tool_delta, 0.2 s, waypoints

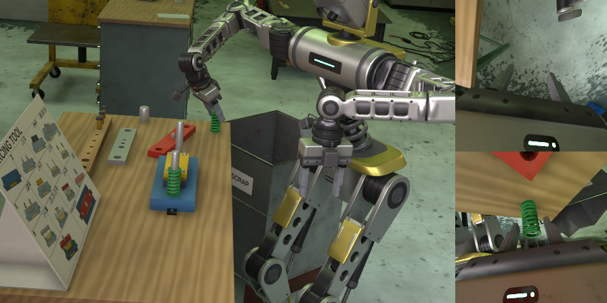R 23 779 2164, 43 87 25, -51 0 86, 49. L 258 692 1468, 0 100 0, 98 0 22, 68. Base. Camera 833, 3 38 92, 100 -7 0

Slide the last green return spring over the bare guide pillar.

R500500500500500500467 L500500500500500500500 B500500500
